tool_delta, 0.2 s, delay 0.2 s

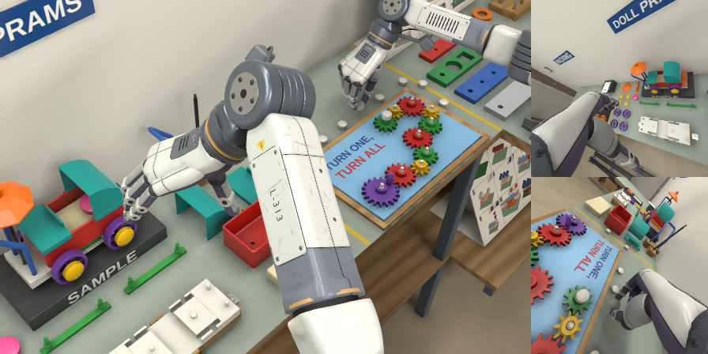R 224 1025 1184, 0 100 0, -76 0 -65, 7, tips 15 30 124, 15 61 126, 7 44 68, -10 40 60, -21 40 54. L -92 655 560, 0 100 0, 100 0 -9, 96, tips 15 12 123, 21 -106 124, 4 -106 125, -13 -107 122, -28 -104 102. Base. Camera 1074, 1 73 68, 100 -1 0

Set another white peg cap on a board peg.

R536460459500501521493t501512497i502489497m500500496r500501497l500501498 L500501500 B500500500
